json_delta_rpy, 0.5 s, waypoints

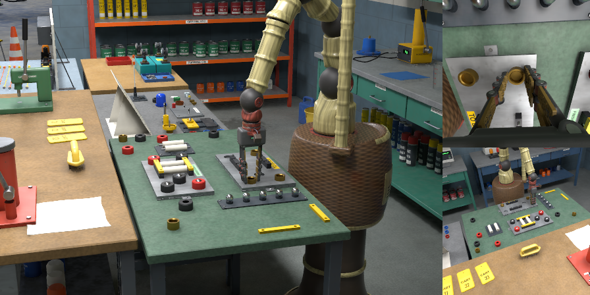R 261 332 35, 0 -1 -100, 82 57 -1, 36. Base. Camera -363 2380 832, 32 -90 -31, -94 -34 0

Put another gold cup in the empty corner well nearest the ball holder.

{"arm": {"position": {"x": 0.3, "y": 0.0, "z": -0.1}, "rotation": {"roll": 0.2, "pitch": -0.3, "yaw": 0.4}, "grip": 0.37}}
